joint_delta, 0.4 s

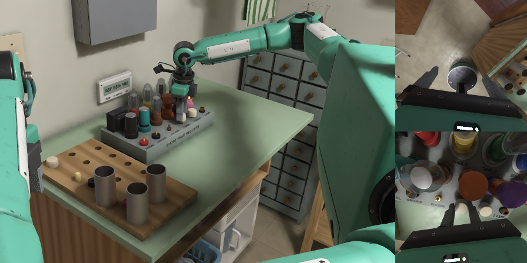R joints 89 83 -104 94 -91 75 16, 493 -600 982, 1 0 -100, -10 -100 0, 31. L joints 92 31 -80 91 -88 100 -120, 622 135 1165, 0 0 -100, 0 -100 0, 110. Torso joints 731. Base. Camera 310 555 1572, 9 -87 -49, -99 -14 6

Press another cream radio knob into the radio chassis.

R485494494492500479498470 L500498500497500500499500 B500500500
